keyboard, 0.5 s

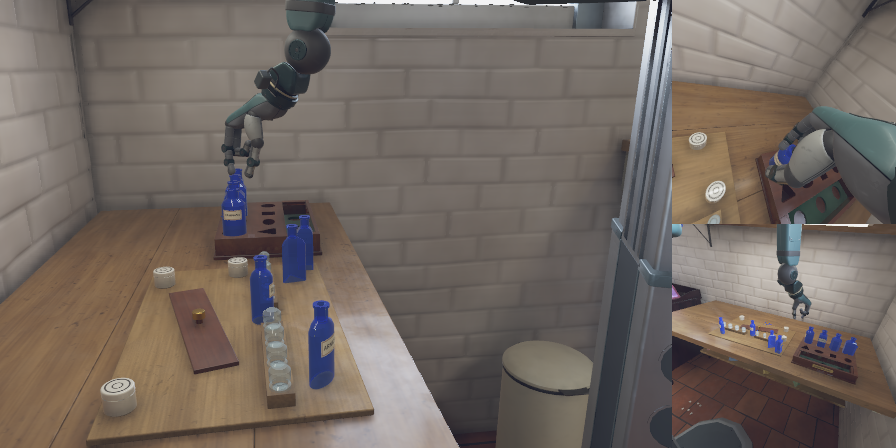R -171 176 967, -13 98 -16, -78 0 63, 17, tips 15 25 125, 15 69 126, 6 43 74. Camera 1159, 0 28 96, 100 0 0

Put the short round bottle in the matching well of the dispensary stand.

> d29 f3 s107 i4 q18 l2 x1
